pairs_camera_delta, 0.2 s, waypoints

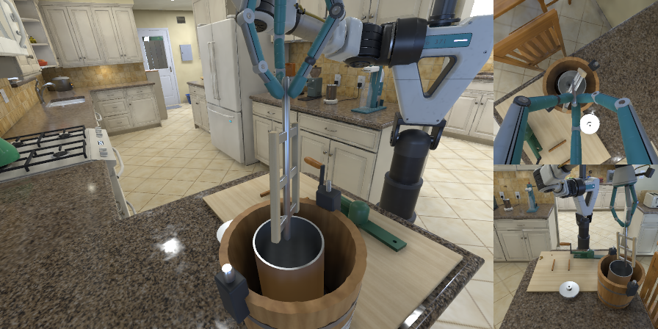R 46 -93 294, 2 97 23, -86 -10 49, 5, tips 0 -11 199, 6 4 199, -7 5 199. Base. Camera 497, -6 -90 -43

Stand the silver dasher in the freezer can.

position x=+0 y=+4 z=+2 grip=-5 thumb thumb_x=+0 thumb_y=+11 thumb_z=-4 index index_x=-12 index_y=-7 index_z=-5 middle middle_x=+12 middle_y=-10 middle_z=-5 | base forward=+0 left=+0 turn_left=+0.0
